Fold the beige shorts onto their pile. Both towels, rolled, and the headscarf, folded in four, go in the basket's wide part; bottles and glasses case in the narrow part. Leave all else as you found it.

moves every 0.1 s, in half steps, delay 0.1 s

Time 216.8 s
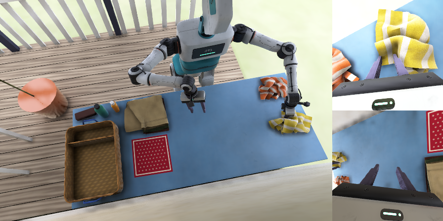C568 R542760356531593482406533510064e454717393 L710821371534594494485500401042e681735447

L501508502502500499490
L501508502502500499490
L501508502500500500490
L501508502500500500490
hold
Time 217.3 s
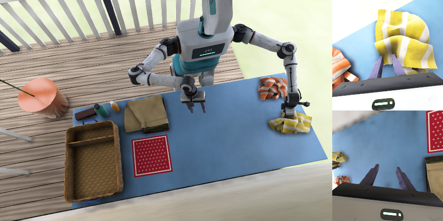C568 R542760356531593482406533511064e454717393 L710820371534594494485499401032e681735447

hold
L501508502503500501495
hold
hold
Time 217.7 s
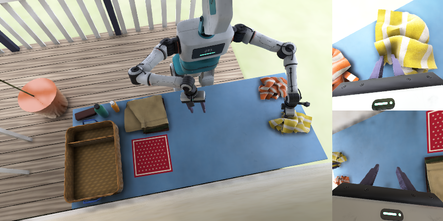C568 R542760356531593482406533511064e454717393 L710820371534594494485500401028e681735447

hold
L501508504500500500490
L501508504500500500490
L501508504503500501495
hold
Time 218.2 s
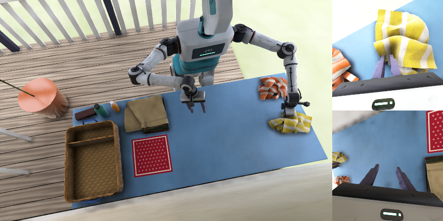C568 R542760356531593482406533511064e454717393 L710820371534594494484499401018e681735447

L501508504502500499500
hold
hold
hold
